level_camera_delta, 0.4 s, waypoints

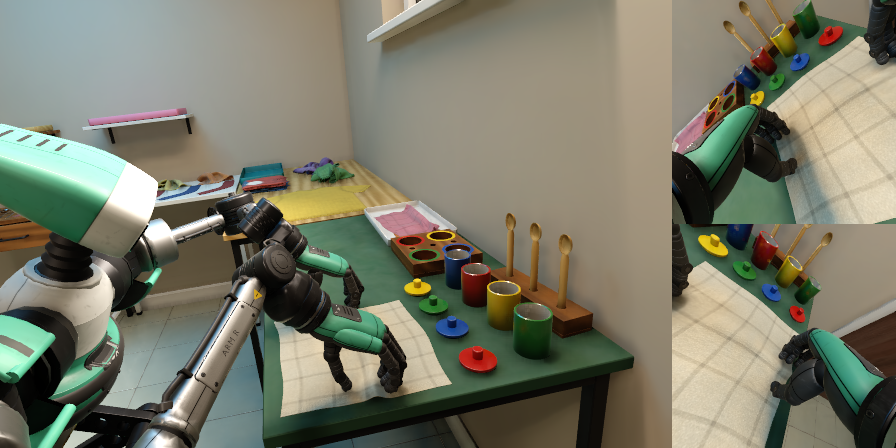R -2 388 468, 3 100 1, 99 -4 17, 38, tips 15 20 124, 21 74 125, 4 74 125, -13 74 121, -27 76 110. L -43 389 660, 3 100 0, -99 3 -16, 40, tips 13 -19 124, 22 -74 126, 4 -74 125, -13 -74 122, -27 -76 109. Base. Camera 1189, -4 31 95, 99 11 0

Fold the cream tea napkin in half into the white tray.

R499503500500500500499t500500500i500500500m500500500r500500500l499500500 L500501500500500499499t502499501i499501499m500500500r500501500l500499500 B500500500
